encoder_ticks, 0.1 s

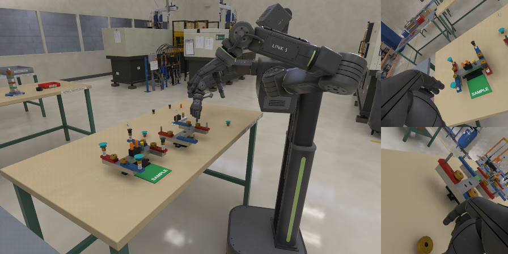R joints 91 52 -113 107 114 -40 -51, 448 -128 56, 1 1 -100, 2 100 1, 35, tips 13 7 104, 13 72 105, 5 36 62, -9 34 56, -18 32 50. L joints 67 122 -43 118 111 -71 5, 317 471 350, 0 0 -100, -100 0 0, 81, tips 13 10 103, 18 -89 104, 3 -89 105, -11 -90 102, -24 -88 86. Torso joints 740. Base. Camera 220 1203 521, 19 -91 -36, -98 -20 0
3079,2636,768,3263,3342,1594,1469,35,13,7,104,13,72,105,5,36,62,-9,34,56,-18,32,50,2814,3435,1563,3391,3316,1239,2105,81,13,10,103,18,-89,104,3,-89,105,-11,-90,102,-24,-88,86,740,0,0,2048

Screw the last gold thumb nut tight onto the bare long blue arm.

3076,2638,770,3263,3344,1585,1458,35,13,7,104,13,72,105,5,36,63,-9,33,55,-18,33,49,2814,3435,1564,3391,3316,1239,2106,81,13,10,103,18,-89,104,3,-89,105,-11,-90,102,-24,-88,86,740,0,0,2048
